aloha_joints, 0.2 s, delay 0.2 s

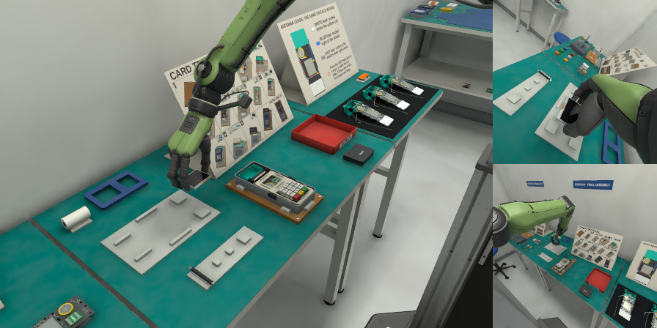R joints -53 90 73 21 85, 353 -597 937, 1 0 -100, 99 10 1, 51, tips 16 13 124, 23 79 125, 6 79 125, -10 43 56. Torso joints 819. Base. Camera 804 -78 1443, -63 -52 -57, -64 77 0
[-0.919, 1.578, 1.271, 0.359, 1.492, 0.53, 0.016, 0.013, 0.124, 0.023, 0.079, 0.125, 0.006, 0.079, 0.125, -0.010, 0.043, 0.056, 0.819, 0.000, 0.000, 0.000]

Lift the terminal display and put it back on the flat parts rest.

[-0.920, 1.586, 1.259, 0.381, 1.501, 0.38, 0.017, 0.029, 0.122, 0.023, 0.071, 0.124, 0.006, 0.071, 0.123, -0.010, 0.043, 0.056, 0.771, 0.000, 0.000, 0.000]
